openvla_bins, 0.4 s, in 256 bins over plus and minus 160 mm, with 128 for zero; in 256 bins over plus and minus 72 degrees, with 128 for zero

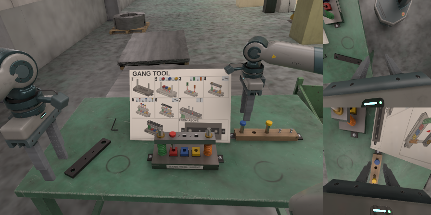R 328 24 854, 7 84 54, 9 -55 83, 45. L -264 144 544, 7 84 54, -8 54 -83, 57. Base. Camera 1485, -7 -84 -54

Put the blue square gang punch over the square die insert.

128 131 130 128 128 128 89 128 128 128 128 128 128 114 128 128 128
